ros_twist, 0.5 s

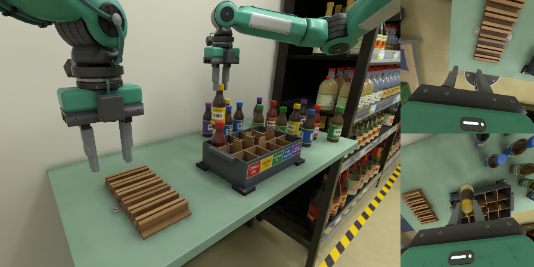R 578 -64 248, 1 0 -100, 0 -100 0, 26. L 367 341 182, 0 0 -100, 8 -100 0, 44. Base. Camera 7 407 353, 77 -53 -35, -56 -83 2

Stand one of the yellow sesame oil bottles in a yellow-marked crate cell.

right_twist: {linear: {x: -0.127, y: 0.006, z: 0.033}, angular: {x: 0.00, y: 0.00, z: 0.00}}
right_gripper: {position: 0.017}
left_twist: {linear: {x: 0.000, y: 0.000, z: 0.000}, angular: {x: 0.00, y: 0.00, z: 0.00}}
left_gripper: {position: 0.044}
cmd_vel: {linear: {x: 0.000, y: 0.000}, angular: {z: 0.000}}
